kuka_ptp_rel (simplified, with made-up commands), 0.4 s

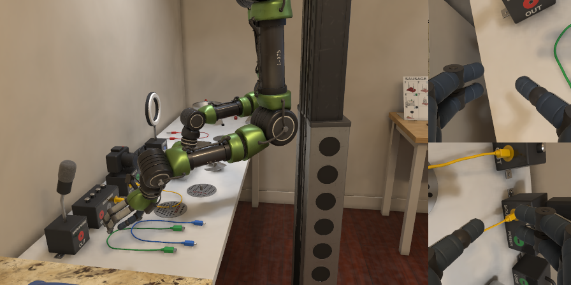R joints -30 -16 103 0 -73 35, 453 -71 129, 78 2 -63, 62 -15 77, 30, tips 0 -24 145, 12 23 146, -12 23 147. L joints 26 -11 96 33 -82 11, 499 315 129, 72 6 -69, -39 -78 -48, 31, tips 0 25 146, 12 -24 146, -12 -23 146. Torso joints 816. Base. Camera 163 1164 653, 6 -95 -32, -100 -6 -3

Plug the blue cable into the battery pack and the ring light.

R: PTP_REL {A1 1.53, A2 1.90, A3 -2.23, A4 0.77, A5 -0.31, A6 -1.62}
R: GRIP(30.7)
L: PTP_REL {A1 -1.20, A2 1.97, A3 -2.57, A4 -0.42, A5 0.61, A6 1.07}
L: GRIP(31.5)
SET_base({forward -71.4, left 3.3, turn_left 1.51})
